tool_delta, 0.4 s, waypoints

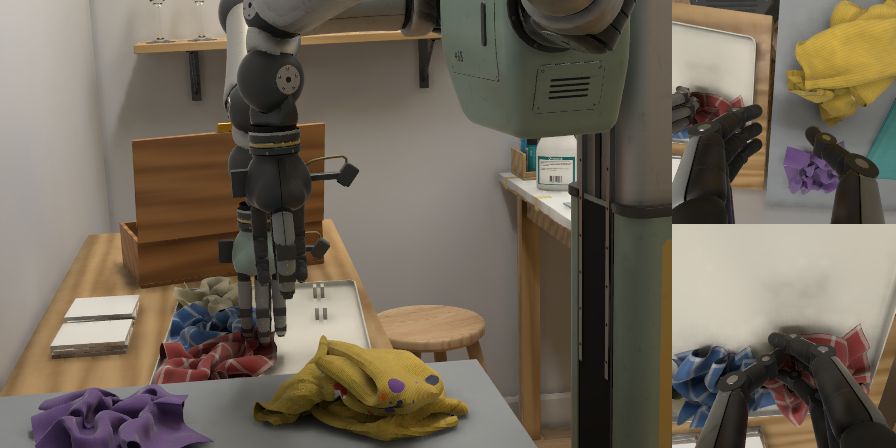R -122 464 1431, -1 100 -2, 5 -2 -100, 0, tips 0 -6 144, 23 -8 143, 0 11 148, -23 -8 143. L -76 331 1220, 1 100 -1, 13 -1 -99, 49, tips 0 34 144, 23 -33 147, 0 -33 147, -23 -33 147. Base. Camera 511, -1 22 98, 100 5 0

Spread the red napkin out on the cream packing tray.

R520473487500500500500t500513493i500500500m500486495r500500500 L500500500500500500501t500500500i500500500m500500500r500500500 B500500500
